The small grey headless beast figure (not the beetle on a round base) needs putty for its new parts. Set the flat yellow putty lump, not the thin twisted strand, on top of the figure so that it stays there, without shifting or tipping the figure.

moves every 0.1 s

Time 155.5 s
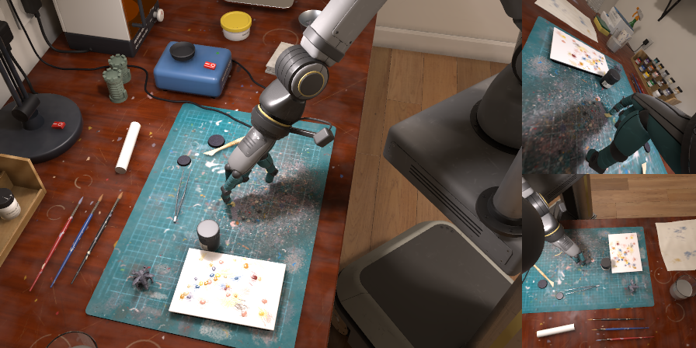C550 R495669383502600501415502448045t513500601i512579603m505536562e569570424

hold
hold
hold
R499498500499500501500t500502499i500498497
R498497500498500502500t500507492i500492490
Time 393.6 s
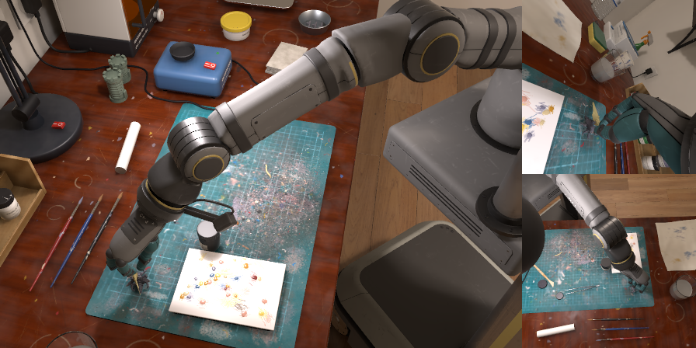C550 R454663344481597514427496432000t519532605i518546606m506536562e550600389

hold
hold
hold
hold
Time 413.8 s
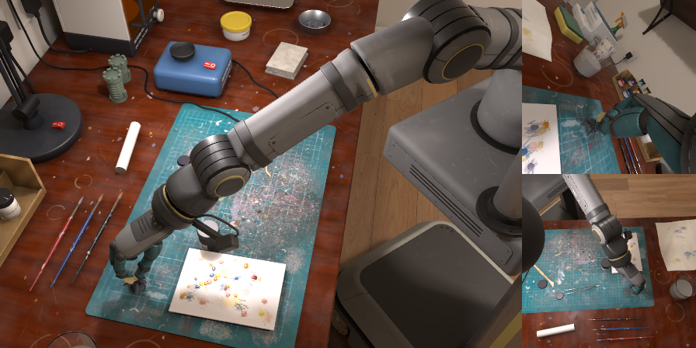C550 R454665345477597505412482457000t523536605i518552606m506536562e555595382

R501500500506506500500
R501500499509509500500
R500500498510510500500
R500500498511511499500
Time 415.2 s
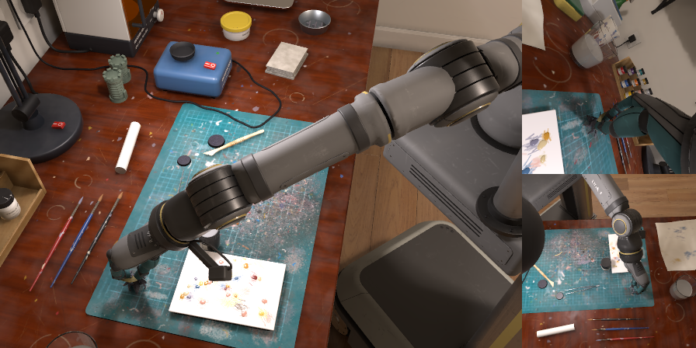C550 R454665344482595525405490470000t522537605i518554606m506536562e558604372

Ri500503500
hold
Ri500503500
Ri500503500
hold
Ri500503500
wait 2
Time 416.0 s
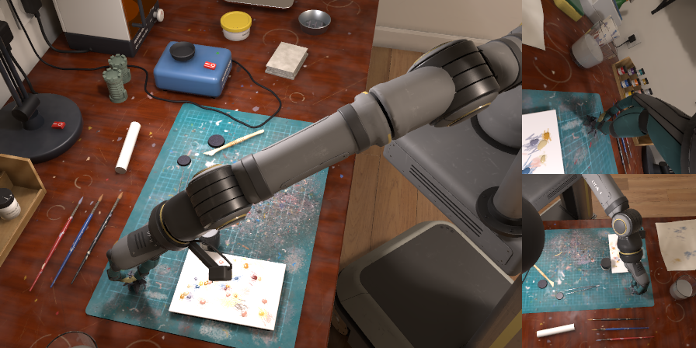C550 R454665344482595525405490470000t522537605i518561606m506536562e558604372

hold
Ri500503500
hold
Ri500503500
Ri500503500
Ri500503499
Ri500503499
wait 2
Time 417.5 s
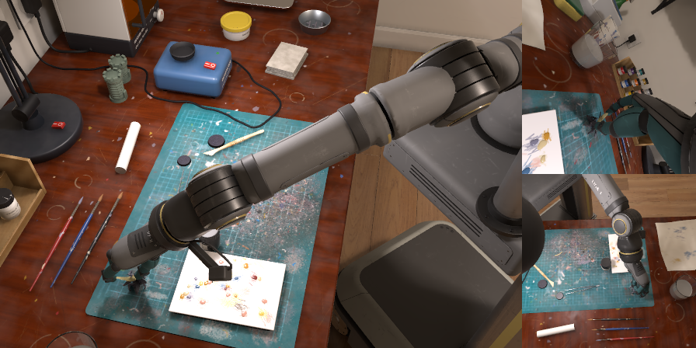C550 R454665344482595525405490470006t522537605i518574605m506536562e558604372

Ri500502500
Ri500502500
hold
Ri500502500
hold
hold
Ri500501500
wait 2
Ri499498501
Ri500500501
Ri500501500
Ri500503500
Ri500503500
hold
Ri500502500
Ri500503500
hold
Ri500504499
Ri500505499
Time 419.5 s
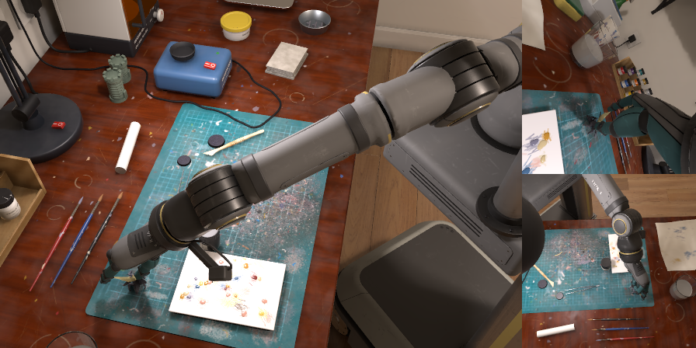C550 R454665344482595525405490470011t522536605i518584606m506536562e558604372

hold
Ri500503499
Ri500503499
R500500502499500500500
R500500503495502500500
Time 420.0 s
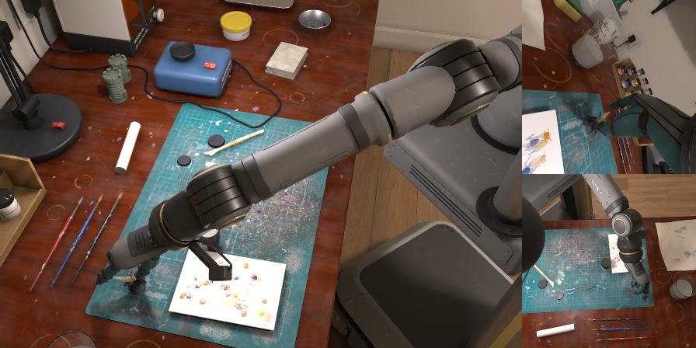C550 R454665344482595525405490470015t522537605i518591604m506536562e558604372

R500500504490504500500i500501500e501494500
R500500505486506499500
R500500505484507499500
R500500506483507499500
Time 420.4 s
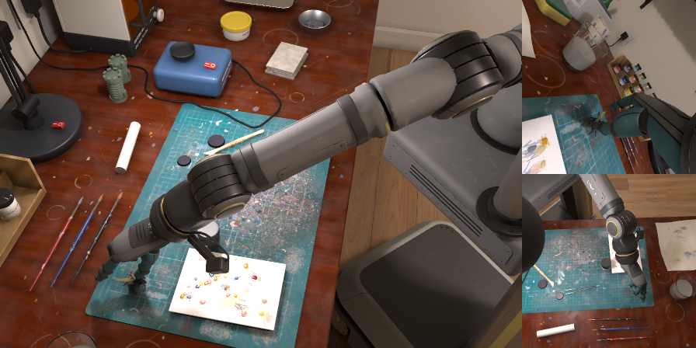C550 R454665345484598512403487477014t522537605i518590604m506536562e558602373

R500500506483507499500
R500500504487505500500
R500500503
hold
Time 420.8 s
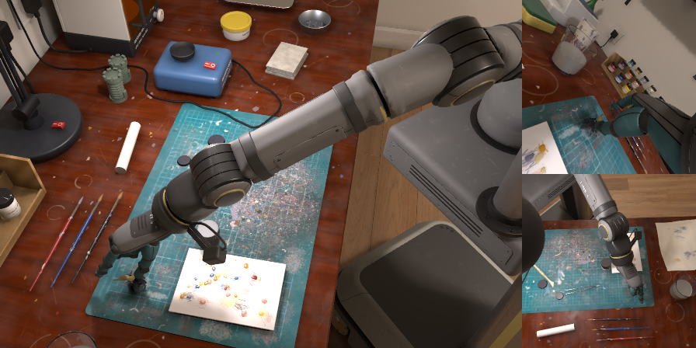C550 R454666345484599500402484484014t523537605i518590604m506536562e558598375

hold
hold
R500500501500502500500
R501500501500504501500
R501500501500506501500
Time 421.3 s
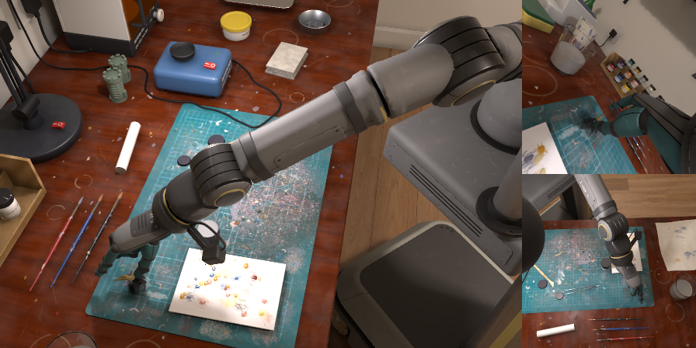C550 R454666345484599500402484486014t523537605i518590604m506536562e558598374

R501500501499506501500
hold
R501500501500503501500
hold
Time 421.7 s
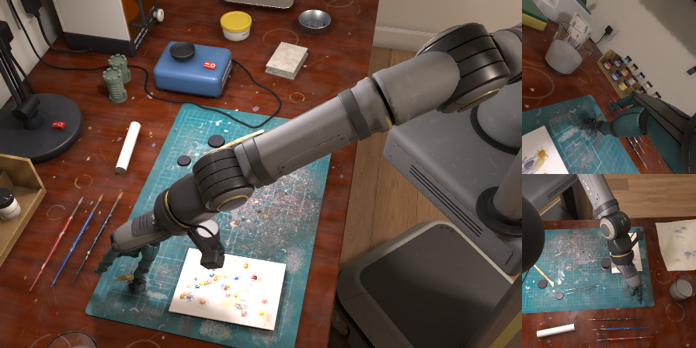C550 R454665345483599500402483491014t523537605i518590604m506536562e559599373

hold
R500500501500500500500
hold
hold
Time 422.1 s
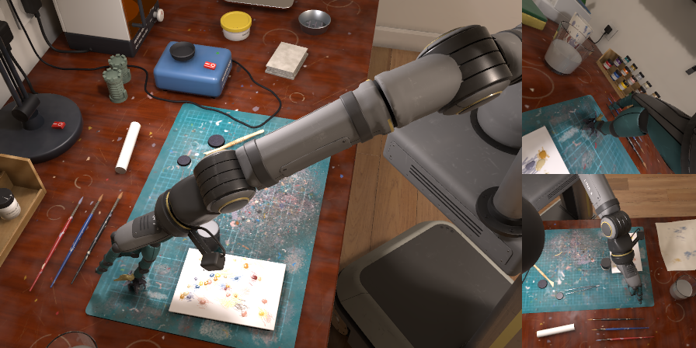C550 R455666345483598501402483492014t523537605i518590604m506536562e560599372

Ri500499500
hold
Ri500497501
Ri501500500
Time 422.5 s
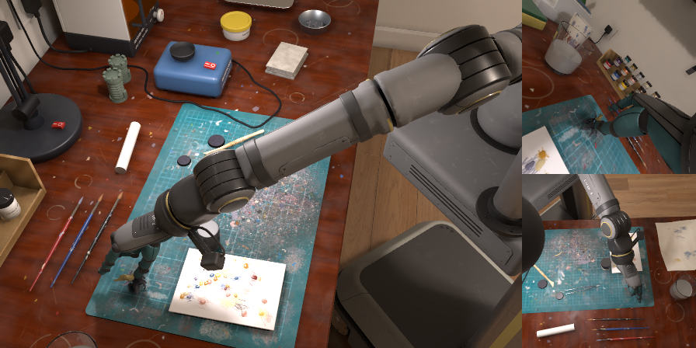C550 R454666345483599501402483492012t523537605i518585605m506536562e560599372

hold
hold
Ri500501500
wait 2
Ri500503499
Ri500494502
Ri501494502
Ri501494502
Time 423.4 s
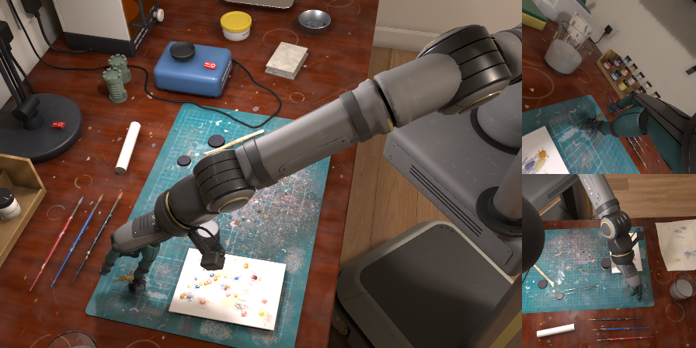C550 R454666345483599501402483492010t523537605i519582606m506536562e560599372

Ri501494501
Ri500494501
Ri500494501
Ri500494501
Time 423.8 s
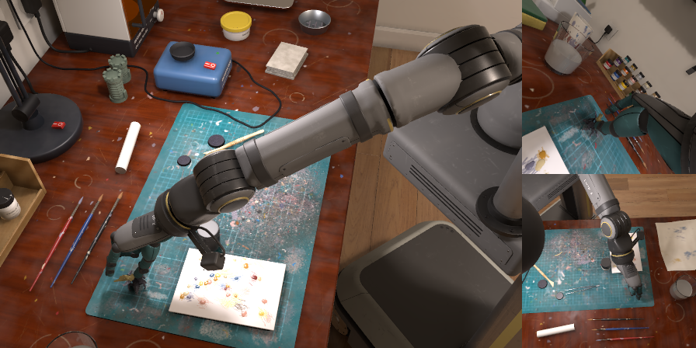C550 R454666345483599501402483492007t523537605i519575608m506536562e560599372

Ri500494501
Ri499494500
Ri499494500
Ri499494500
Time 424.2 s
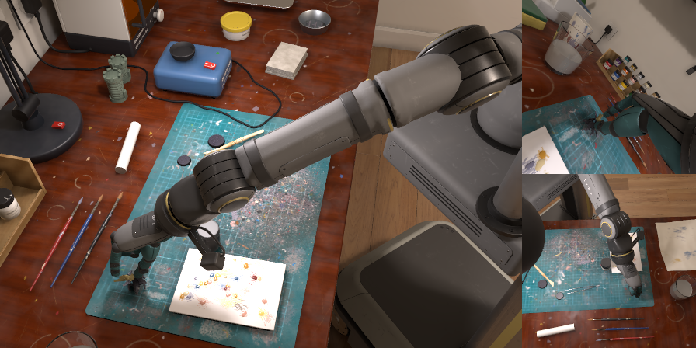C550 R454666345483599501402483492003t523537605i519567608m506536562e560599372

Ri500494500
Ri500494500
Ri499503500
Ri499503500
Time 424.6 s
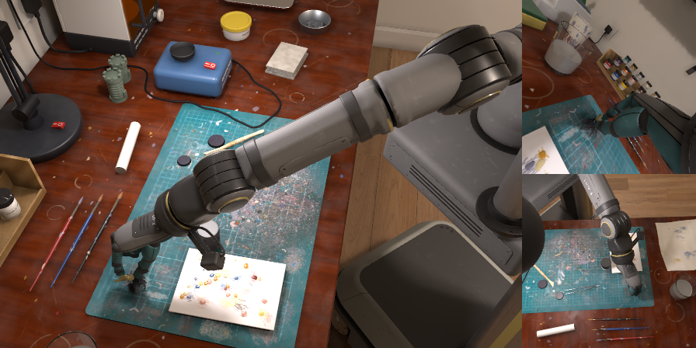C550 R454666345483599501402483492000t523537605i518562608m506536562e560599372

hold
Ri500503500
hold
Ri500503500
Ri500503500
hold
Ri500503500
Ri500503500
hold
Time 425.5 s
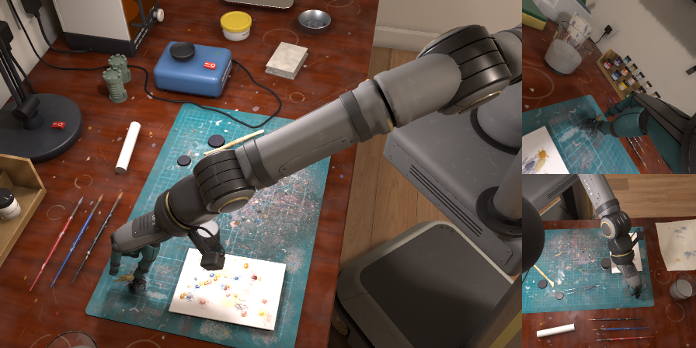C550 R454666345483599501402483492005t523537605i518572608m506536562e560599372

Ri500503500
hold
Ri500503500
Ri500503499
hold
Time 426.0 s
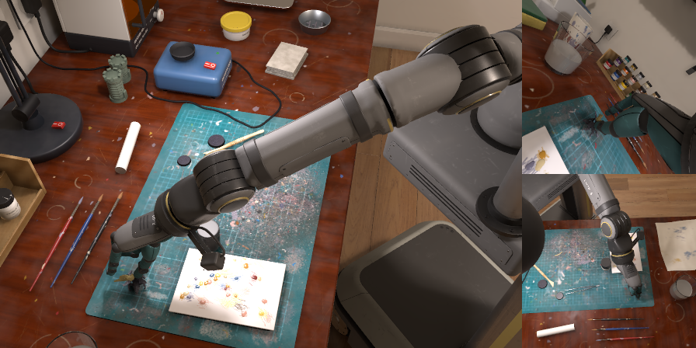C550 R454666345483599501402483492006t523537605i518574608m506536562e560599372

hold
Ri501503500
Ri501503500
hold
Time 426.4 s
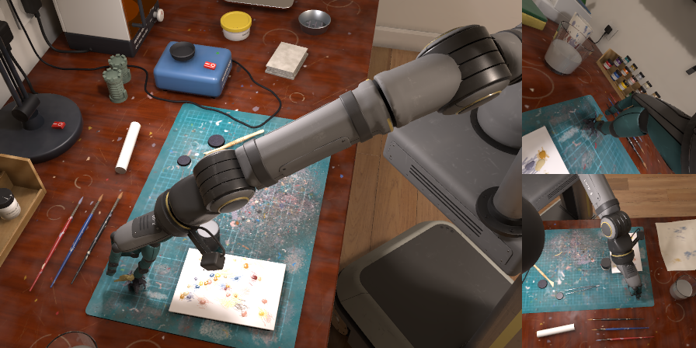C550 R454666345483599501402483492007t523537605i518575608m506536562e560599372

Ri500503499
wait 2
R501499501i500505499
Rt501498500i500505499
hold
R500499501
Rt501499500
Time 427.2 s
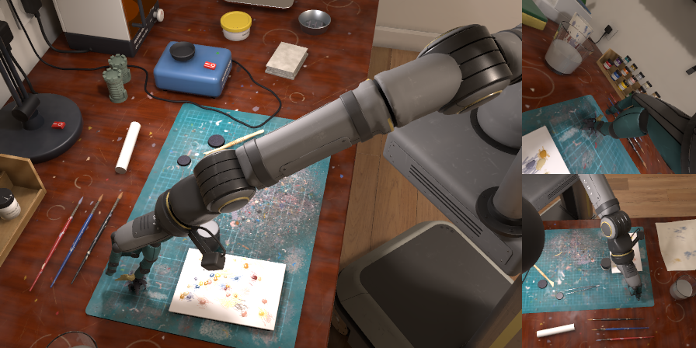C550 R455665345483599501402483492008t523536605i518577608m506536562e560599372

Rt501499500
hold
hold
Ri500502500
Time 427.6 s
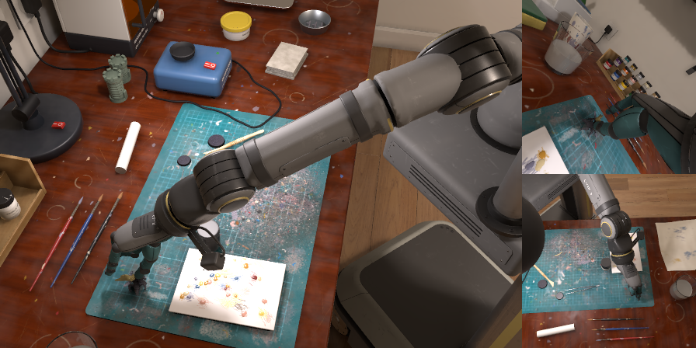C550 R454665345483599501402483492009t524536604i518578607m506536562e560599372

hold
Rt499500500i500504499
Ri500498500
Rt498500501i500496501
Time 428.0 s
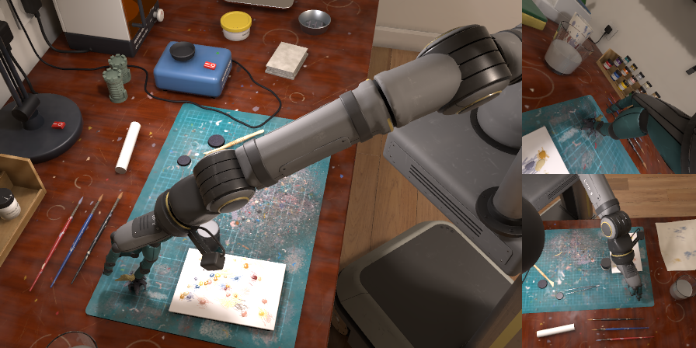C550 R455665345483599501402483492010t524536604i518580607m506536562e560599372

Rt497500501i500494501
Rt497500500
Ri500499500
Rt500499500i500499500
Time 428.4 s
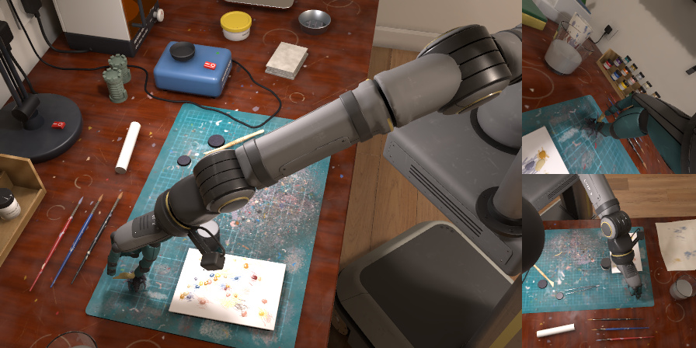C550 R454665345483599501402483492007t521536605i518574608m506536562e560599372

hold
Rt501499500
Rt503499500i500499500
Rt503499500i500499500
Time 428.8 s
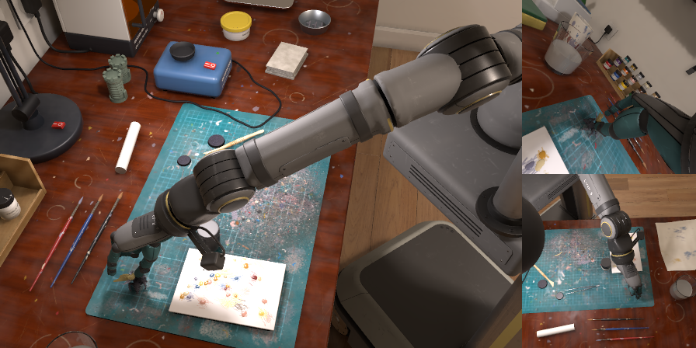C550 R454665345483599501402483492007t523536605i518573608m506536562e560599372

Rt503499500i500499500
Rt500499500i500498500
Rt499500500
Rt498500501
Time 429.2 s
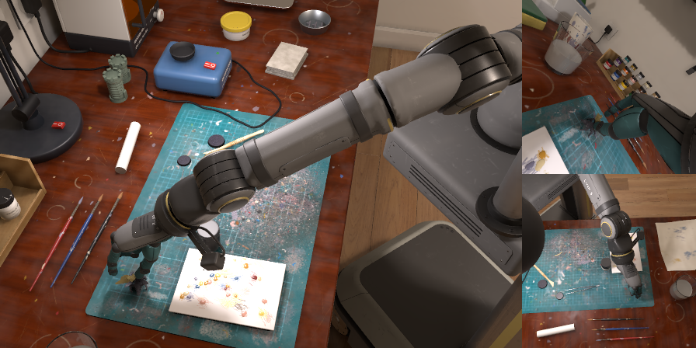C550 R454665345483599501402483492006t524535605i518571608m506536562e560599372

Ri500499500
Rt498500500i500499500
Ri500499500
Rt500499500i500499500
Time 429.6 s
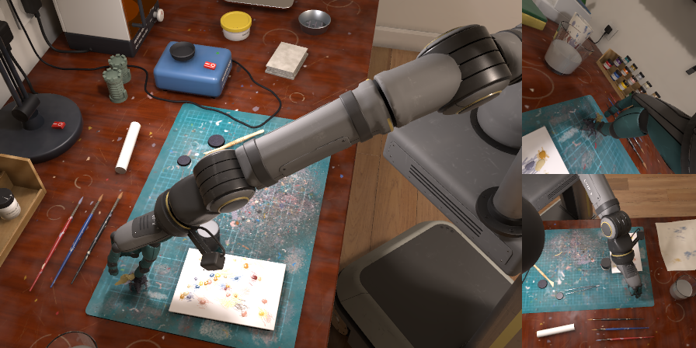C550 R454665345483599501402483492005t522536605i518570608m506536562e560599372

Rt500499500
hold
Rt501499500i500499499
Rt502499500
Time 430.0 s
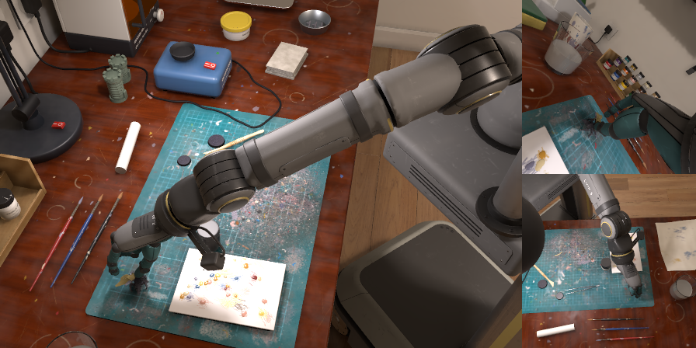C550 R454665345483599501402483492005t522536605i518569607m506536562e560599372

Rt503499500i500498499
Rt501500500i500496499
Rt497500500i500495499
R501500501t496501500i500495499
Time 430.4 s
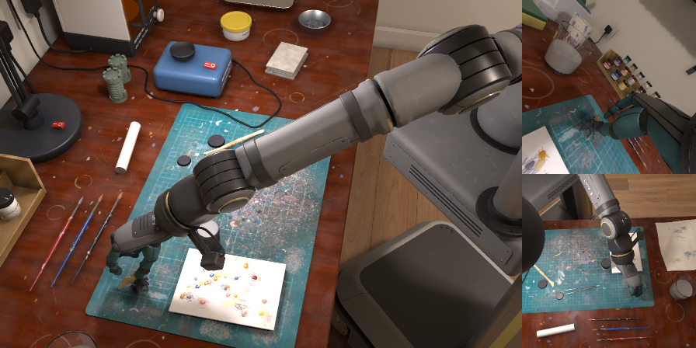C550 R454666345483599501402483492003t522535605i518564606m506536562e560599372

Ri500496499
Rt498500500
R500499501
Rt501500500
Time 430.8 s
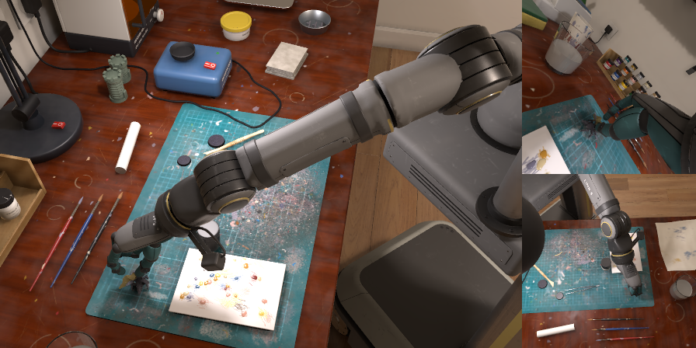C550 R455666345483598501402483492001t520536605i518561605m506536562e560599372

Rt500500501
hold
Rt499500500
Rt501500499
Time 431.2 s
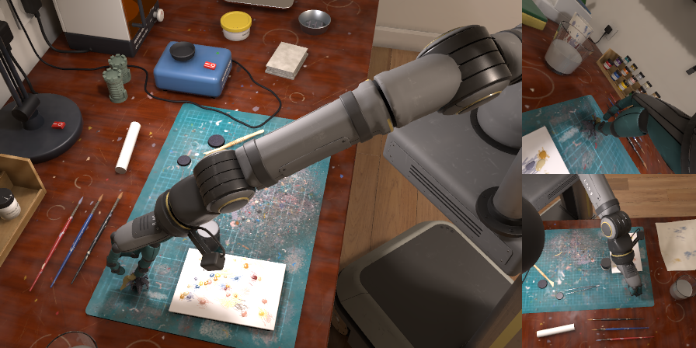C550 R455666345483599501402483492000t520536605i518561605m506536562e560599372

Rt503500500
R501499502t501500500
R502499502t499500500
R502499502
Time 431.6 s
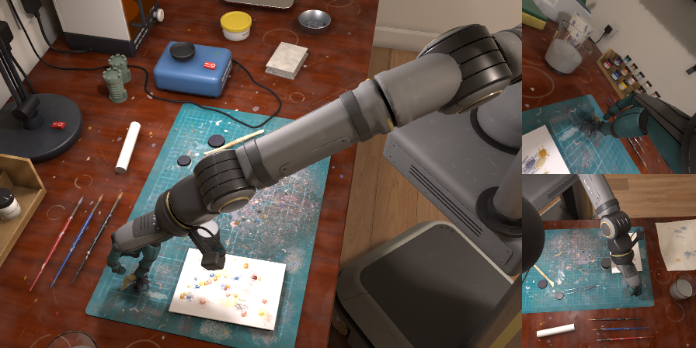C550 R455666346483599501402483492000t521536605i518561605m506536562e560599372

R502498502t498500500
hold
hold
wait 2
R500499501500498500500
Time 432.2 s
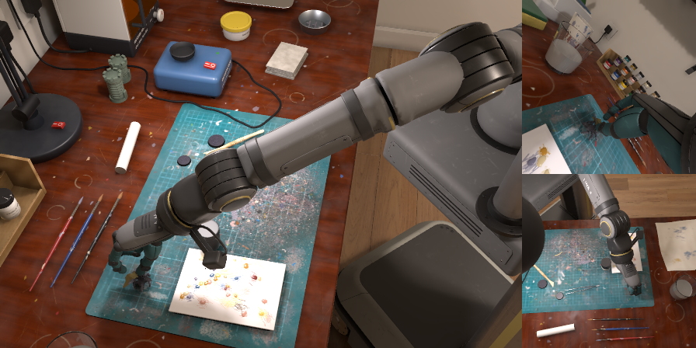C550 R455665346483599501402483492000t520536605i518561605m506536562e560598372

R500500500500496500500
R499500500500494500500
R500500499500493500500
R500499499500493500500
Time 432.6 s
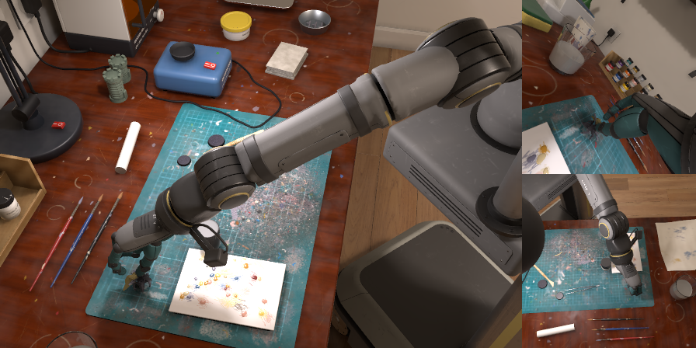C550 R455666345483599500402483487000t520536605i518561605m506536562e559598374

R500499499499493500500
R500499499499493500500
R499499500499493500500
R499499499500493500500
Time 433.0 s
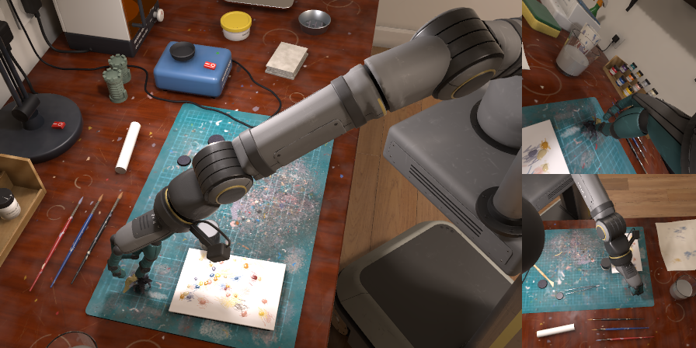C550 R455666345483599498404483479000t520536605i518561605m506536562e558596377

R499499499500493500500
R499499499500493500500
R500499500500494500500
R500499501500495500500
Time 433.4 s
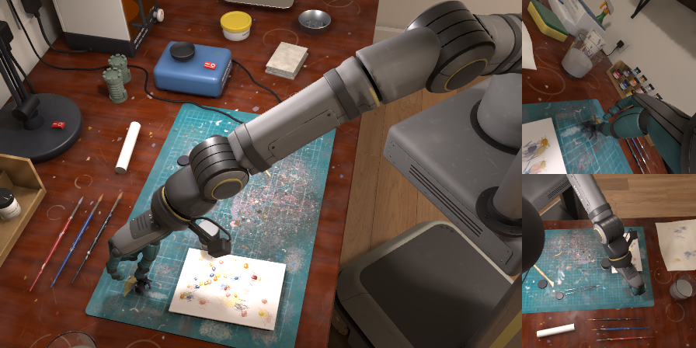C550 R454666344483599497405483472000t520536605i518561605m506536562e556596380

hold
hold
hold
hold
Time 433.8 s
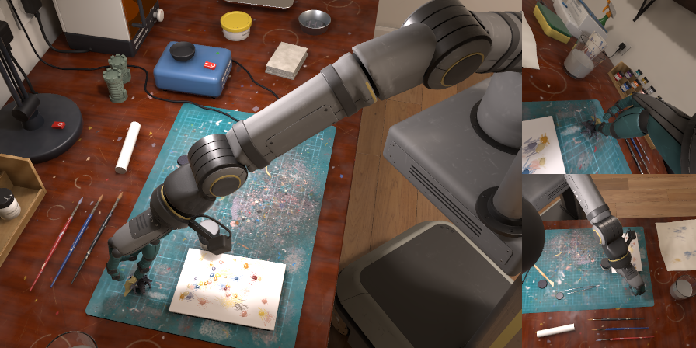C550 R454666344483599497406483470000t520536605i518561605m506536562e555596381

Rt495497500
Rt496497500
hold
Rt500500499
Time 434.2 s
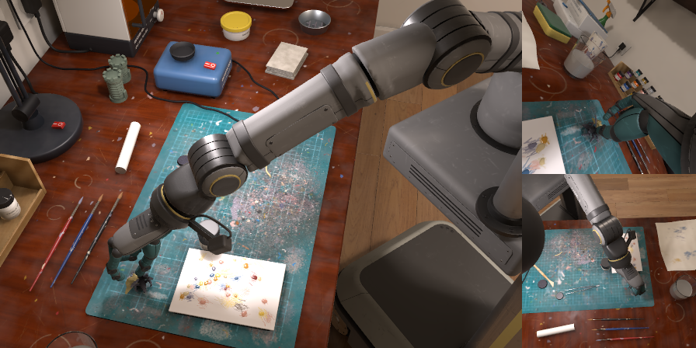C550 R454666344483599497406483470003t516534605i518561605m506536562e555596381

hold
hold
hold
hold
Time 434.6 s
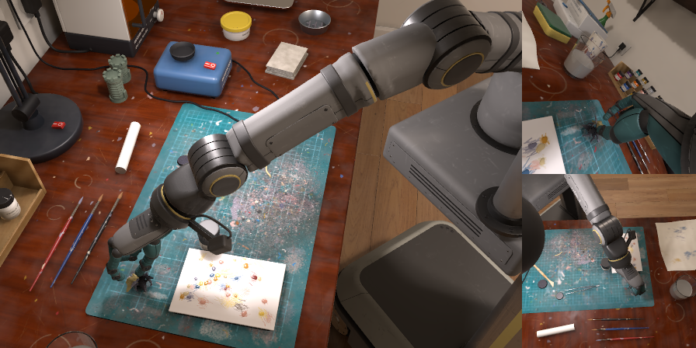C550 R454666344483599497406483470002t516535604i518561605m506536562e555596381

hold
R501499500499502500500
R501499500499505500500
R501500499500506500500
R500500499500507500500
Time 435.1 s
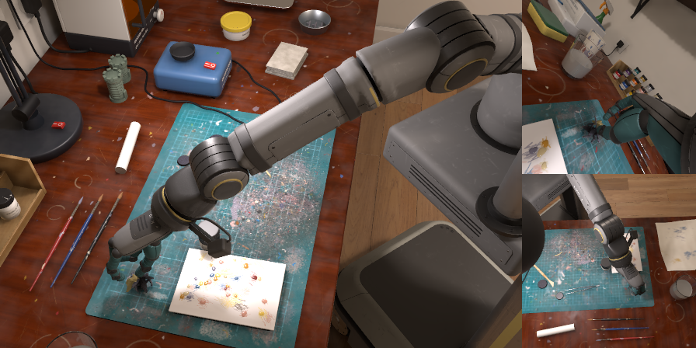C550 R454666344483599497405483474002t516535604i518561605m506536562e556596380

R500500499500507500500
R500499500500507501500
R500499500500507501500t501499500
R500499500500507500500
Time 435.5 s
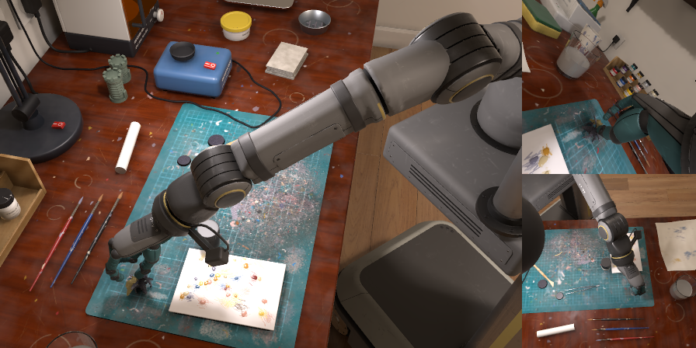C550 R454666343483598498403483481002t517534604i518561605m506536562e557598376

R500499500500505500500
R501499500500503500500
Rt499500500
hold
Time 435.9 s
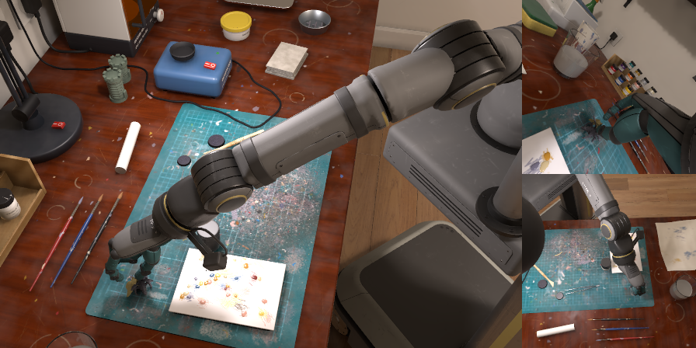C550 R454666343483598499403483485002t517534604i518561605m506536562e558599374

hold
hold
hold
Rt497501500
hold
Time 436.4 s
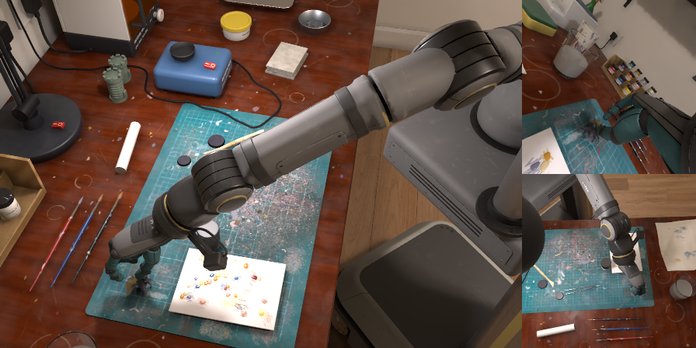C550 R454666343483598499403483485002t516534604i518561605m506536562e558599374

hold
Rt499500500
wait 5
R500500501
hold
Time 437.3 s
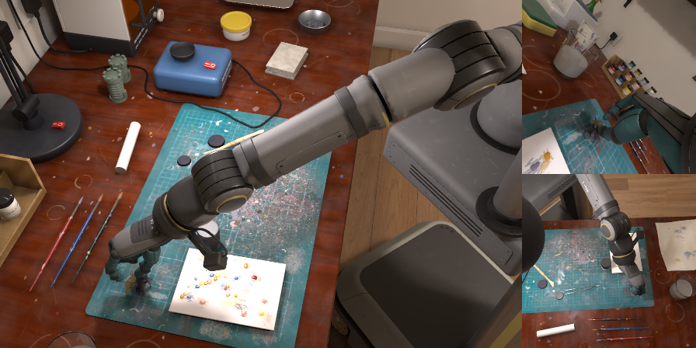C550 R454666343483598499403483485002t513535604i518561605m506536562e558599374

R500501501
hold
Rt499500500
hold
Rt499501499
R500501502
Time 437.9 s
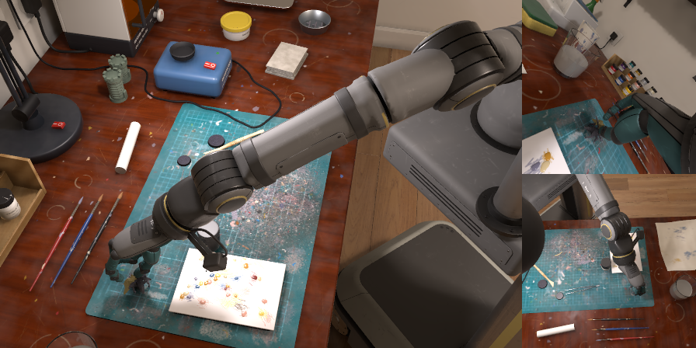C550 R454666343483598499403483485000t513536603i518561605m506536562e558599374

Rt500501499
Rt501501500
hold
Rt502499501
R501500501500500501500t502498501
R501500501499500504500t502496502
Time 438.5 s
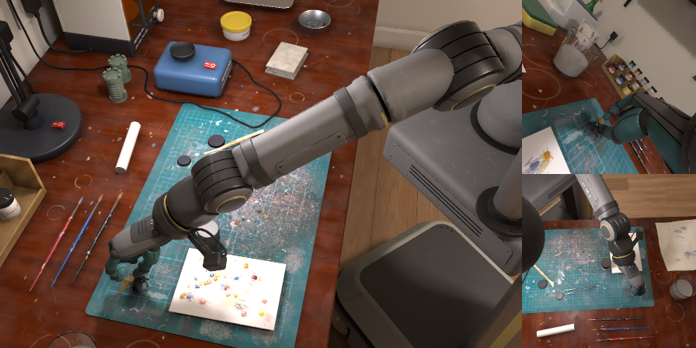C550 R454666343483598499403483485000t514537603i518561605m506536562e558599374

R502500501499500506500t501495502
R502500500499499507500t500494502
R502500501499497508500t499493502
R502501501499495508500t498493501
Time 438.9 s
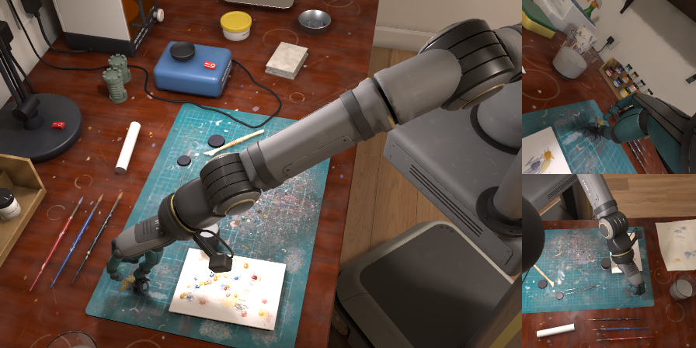C550 R454666343476597498404476484001t514535604i518561605m506536562e560597372

R502501502498494508500t497493501
R502501502498492508500t497494500
R502501503498491507500t498497500
R502501502498489507500t499500499
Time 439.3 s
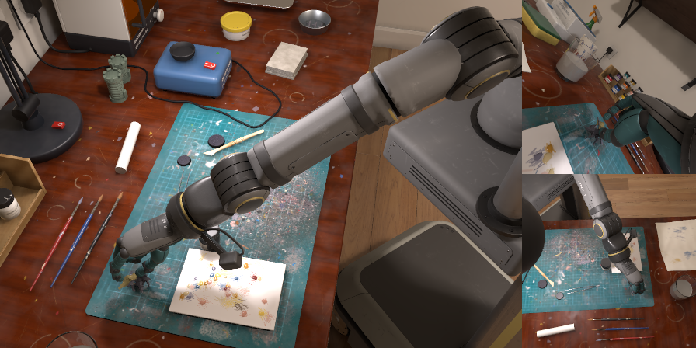C550 R455666343468595494408467477003t512533603i518561605m506536562e560594375

R502501503497488507500t500502500
R502501502497486508500t501501500
R502499502497487507500t502501500
hold
